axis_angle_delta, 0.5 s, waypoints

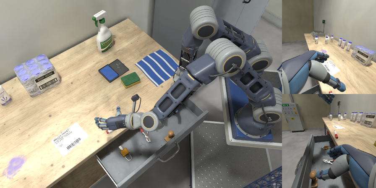R 576 69 182, -20 72 -67, 97 23 -4, 59, tips 13 4 105, 18 75 105, 3 76 105, -10 76 102. L 848 222 384, 51 -64 -58, -79 -62 0, 81, tips 13 10 103, 18 -89 104, 3 -90 105, -11 -90 102. Camera 693 669 1240, 3 -55 -84, -100 -9 2

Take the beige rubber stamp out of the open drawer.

right position: -0.6 3.7 -6.7; rotation: -0.30 0.15 0.94 10.8; gripper: 5.9; thumb: 0.0 0.0 0.0; index: 0.0 0.0 0.0; middle: 0.0 0.0 0.0; ring: 0.0 0.0 0.0
left position: 0.0 0.0 0.0
